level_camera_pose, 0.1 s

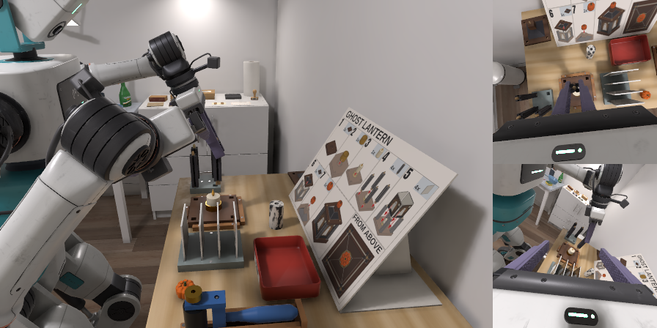R -138 202 525, -3 40 92, 89 -41 21, 128. L -70 288 749, 40 92 4, 10 0 -100, 19. Camera 469, 0 40 92, 100 0 0
R466550381497540592589459521128 L482572437540592504510500400019

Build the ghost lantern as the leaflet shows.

R466551381 L484577428540591504509500400000
